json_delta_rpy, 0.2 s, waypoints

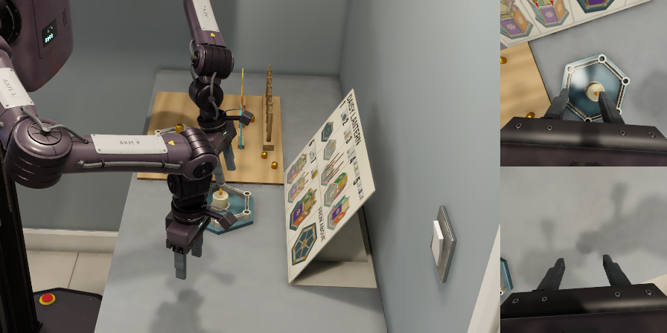R 482 -233 95, -1 0 -100, -19 -98 0, 64. L 488 96 98, 25 -6 -97, -23 -97 0, 50. Base. Camera 768 -1345 1123, -12 82 -57, 98 18 4

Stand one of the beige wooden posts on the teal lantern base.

{"right": {"position": {"x": -0.1, "y": 0.7, "z": -0.3}, "rotation": {"roll": -0.1, "pitch": 0.0, "yaw": 0.0}}, "left": {"position": {"x": 10.9, "y": 46.7, "z": 17.3}, "rotation": {"roll": 0.0, "pitch": 0.1, "yaw": 3.5}}}
